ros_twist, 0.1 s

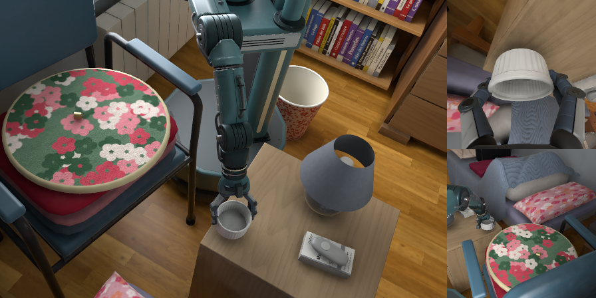R 186 565 554, 1 43 -90, -100 1 0, 79, tips 0 -49 122, 10 44 123, -10 46 123. Camera 474 1007 1468, -28 -56 -78, -95 28 14

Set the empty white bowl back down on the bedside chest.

twist: {linear: {x: -0.006, y: 0.000, z: -0.056}, angular: {x: 0.04, y: -0.01, z: -0.01}}
gripper: {position: 0.064}
thumb: {thumb_x: 0.000, thumb_y: 0.000, thumb_z: 0.000}
index: {index_x: 0.000, index_y: 0.000, index_z: 0.000}
middle: {middle_x: 0.000, middle_y: 0.000, middle_z: 0.000}
